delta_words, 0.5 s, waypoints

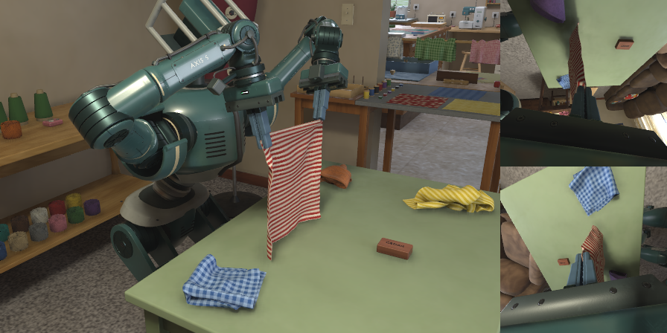R 24 294 917, 22 97 -11, -81 25 53, 2. L 162 294 1123, -16 79 -59, 79 -26 -56, 2. Base. Camera 1362, -1 35 94, 100 2 0

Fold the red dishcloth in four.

R right 24 down 24 near 17 tipaway 0 close 2 L right 24 down 25 near 15 tipaway 0 close 1 B500500500
